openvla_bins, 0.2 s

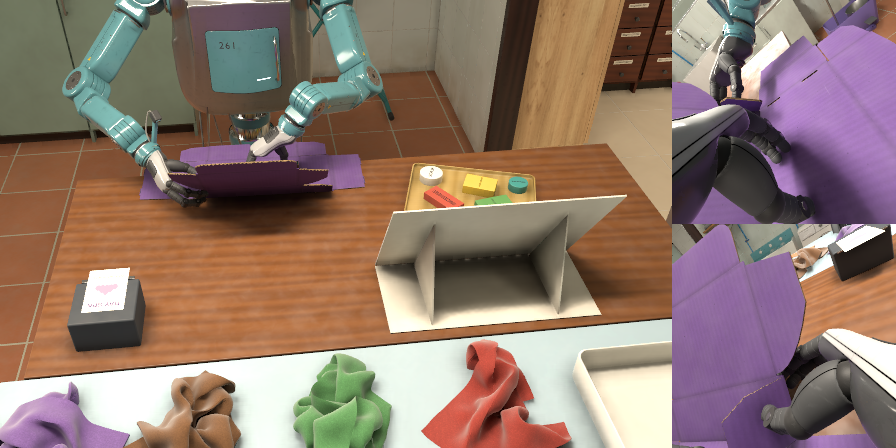R -306 -87 1643, 93 25 28, -3 78 -62, 32, tips 16 28 123, 21 72 125, 4 77 124. L -166 -118 1736, 0 78 63, 94 -22 27, 54, tips 15 -12 124, 21 -83 125, 4 -79 125. Base. Camera 1866, 0 -77 -63

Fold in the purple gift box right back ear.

132 129 129 128 128 128 25 128 131 128 127 125 127 128 124 128 129 128 128 128 128 128 94 128 129 129 128 127 129 128 128 128 128 128 128
